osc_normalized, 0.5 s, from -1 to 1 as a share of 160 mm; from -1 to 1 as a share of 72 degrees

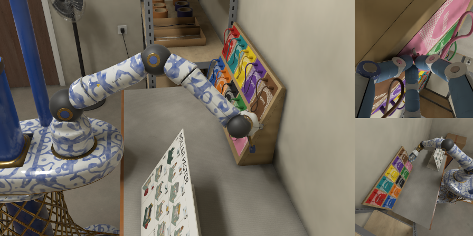R 727 15 185, 42 75 -51, -86 51 4, 3, tips 0 -11 146, 8 6 146, -7 1 145. Base. Camera 328 -1026 963, 10 81 -57, 99 -12 -1

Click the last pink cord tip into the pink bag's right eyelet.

[0.054, 0.014, 0.148, -0.014, -0.057, -0.004, 0.96, 0.000, 0.014, -0.004, 0.000, 0.000, 0.000, 0.000, 0.000, 0.000, 0.000, 0.000, 0.000]
